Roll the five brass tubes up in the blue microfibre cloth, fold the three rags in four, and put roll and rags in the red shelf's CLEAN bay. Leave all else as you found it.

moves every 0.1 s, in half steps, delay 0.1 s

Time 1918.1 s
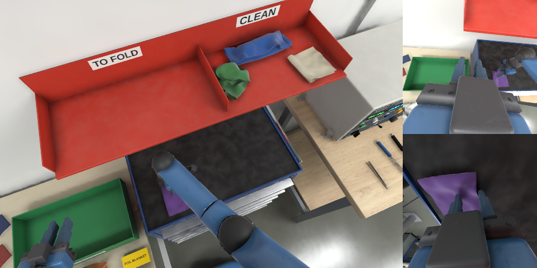C564 R471746308503600491462509592046e523669257 L412662264478553582597500525024e454699186

R500500500
hold
hold
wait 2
R500502500
R500506500
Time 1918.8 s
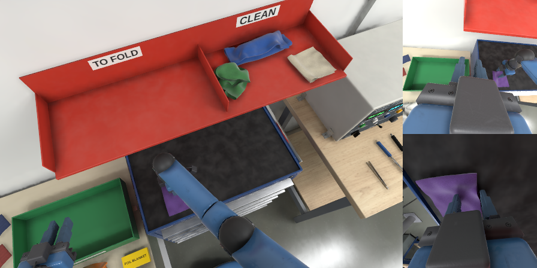C564 R471747307503600492462509592046e524669257 L412662264478553582597500525024e454699186

R500508500
R500508500
R500508500
R500512498
hold
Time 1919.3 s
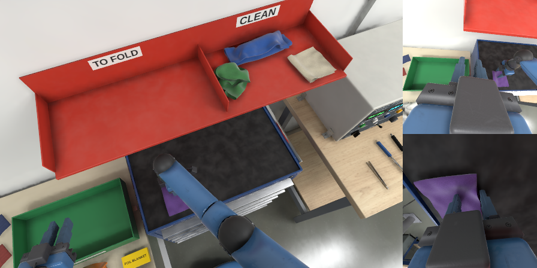C564 R471748307503600492462508592045e523668258 L412661263478553582597500525024e454699186

hold
hold
R502510498498500498495
R502510496
R503508494
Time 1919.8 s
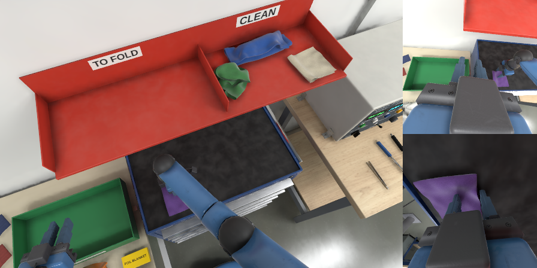C564 R471748307503600493462508592045e523669258 L412661263478553582597500525024e454699186

R503508492
R503508492
R505508488496500498495
hold
R507510485496500498495
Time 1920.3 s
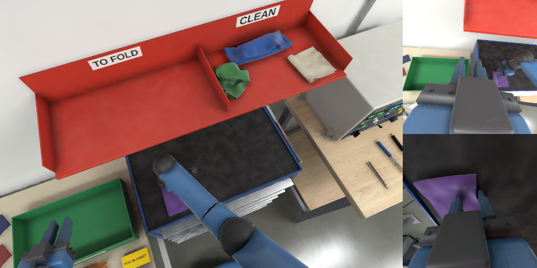C564 R471749307503600493462507592037e524670256 L412662264478553582597500525024e454699186

R507510485
R507512485496500498495
hold
R507512485496500498495
hold
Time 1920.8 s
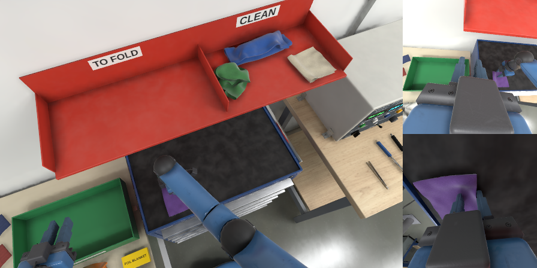C564 R471749307502600494462507592028e525671256 L412662264478553582597500525024e454699186

R507512487494500499495
hold
R507512487496500498495
hold
R505514490496500498495
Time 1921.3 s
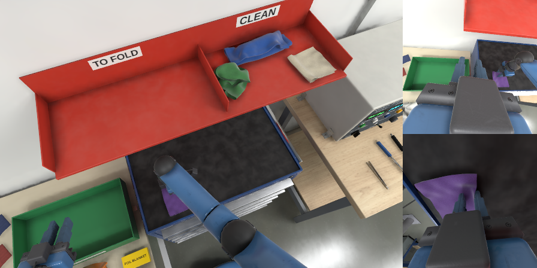C564 R471749307502600494462507592023e525672255 L412662264478553582597500525024e454699186

R505514490
R505514490496500498495
hold
R505514491496500498495
hold
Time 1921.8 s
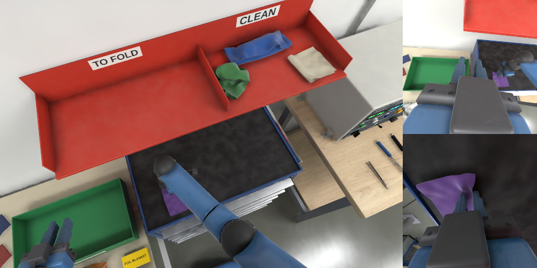C564 R471749306503600493462508592016e525671256 L412661263478553582597500525024e454699186

R505514493498500498495
hold
R503514494498500498496
R504514496498500500493
R504512496500500500494
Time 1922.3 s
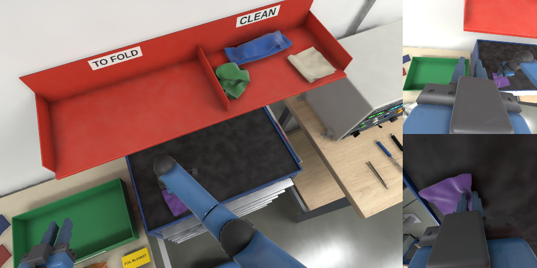C564 R471749306503600492462509592010e524671256 L412661263478553582597500525024e454699186

R504510496500500498495
R504508496498500498495
hold
hold
R504508498
hold
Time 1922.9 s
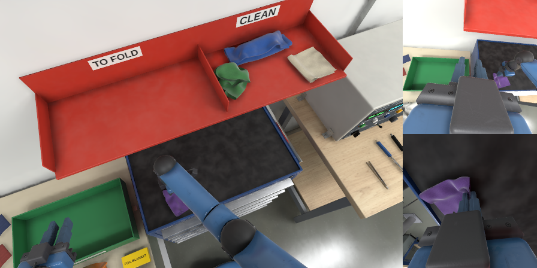C564 R471748306503600491462509592005e525671256 L412661263478553582597500525024e454699186

R504508496
hold
hold
R504500496502500498500
R506490495
R505484493502500500500
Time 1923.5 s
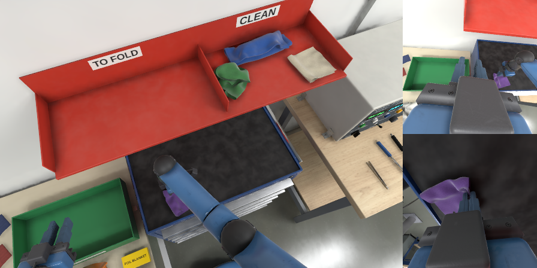C564 R471747305503600492462508592004e525672255 L412661263478553582597500525024e454699186

R505478493
R505474491504498500500
R503474494
R503480494502500500500
R502484496
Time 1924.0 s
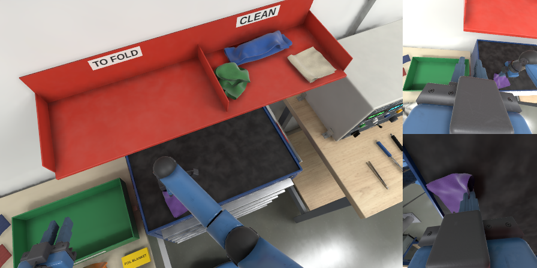C564 R473742304503600495461506592002e528677251 L412661264478553582597500525024e454699186

hold
R500498500
hold
hold
R502490496502500502500
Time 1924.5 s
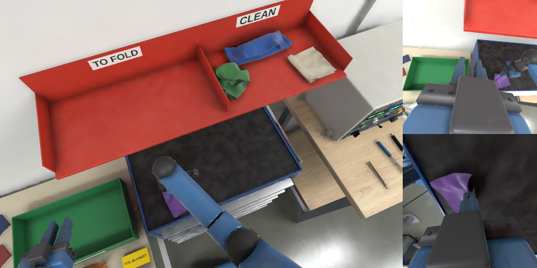C564 R473739303503600495462506592002e529678251 L412662264478553582597500525024e454699186

R503480492504500502500
R505472488506500501500
R507464485508500503500
R507462485509500505500
R505462486508500503500
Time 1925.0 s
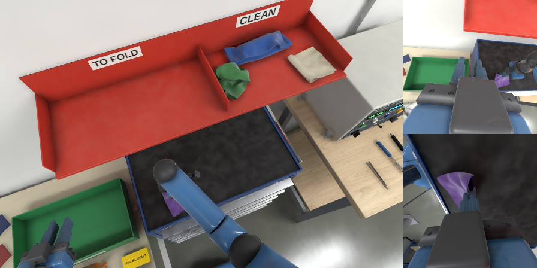C564 R474733301501600500462500592002e531682247 L412662264478553582597500525024e454699186

R505462486508500503500
R505462486508500503500
R505462488510500505500
R505460490515500507500
R503460490517500507500
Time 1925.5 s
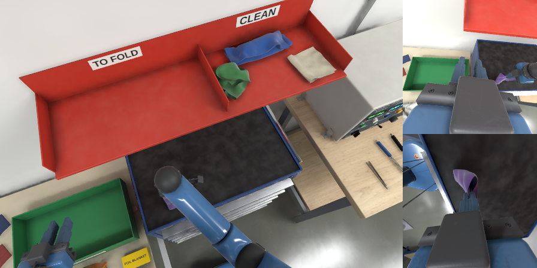C564 R475723297496600509462490592002e535687241 L412662264479553582597500525024e454699186

R503460490515498507500
R505460491514500505500
R503460494516500505500
R501468494514500505500
R501476494509500505500
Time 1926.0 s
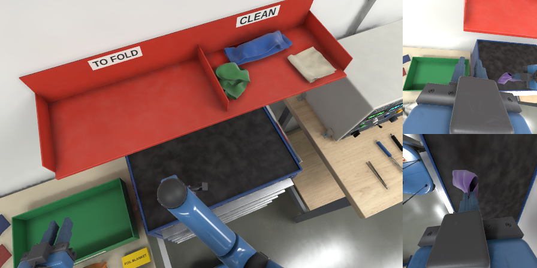C564 R476711295490596525463473589002e538691236 L412662264478553582597500525024e454699186

R502486498504500502500
hold
R500500500500500500500
hold
hold
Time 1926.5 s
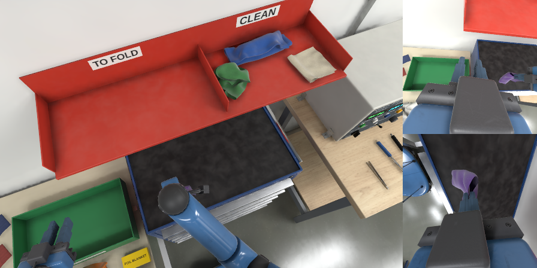C564 R476708294488595529463469588002e538691235 L412662264478553582597500525024e454699186

hold
hold
hold
hold
hold
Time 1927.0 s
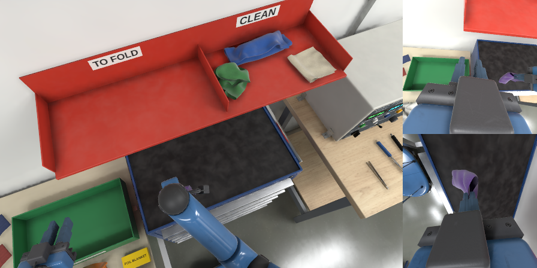C564 R476708294488595529463469588002e538691235 L412662264478553582597500525024e454699186

hold
hold
hold
hold
B500499500
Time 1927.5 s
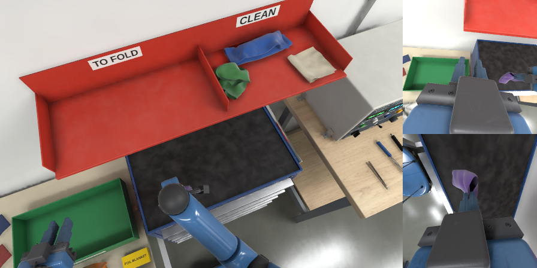C564 R476708294488595529463469588002e538691235 L412662264478553582597500525024e454699186

B500494500
B500483500
B501471500
B501460499
B501451499
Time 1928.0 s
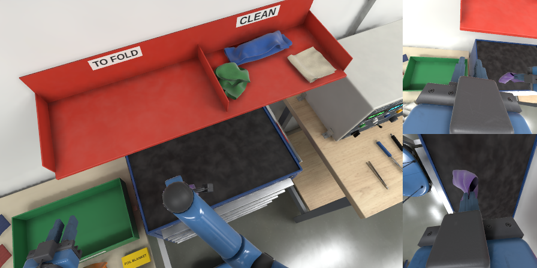C564 R481708296489595529463469588002e545691237 L417662265479553582597499525024e461699189

B501446499
B502445500
B502447500
B501451500
B501458500
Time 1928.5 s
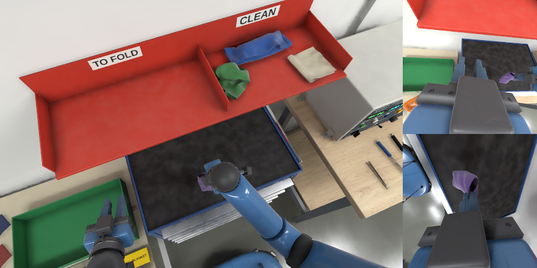C564 R511708309488595529463469588002e571691249 L446661279478553582597501525024e487699201

B501468500
B500480499
B500492499
hold
hold
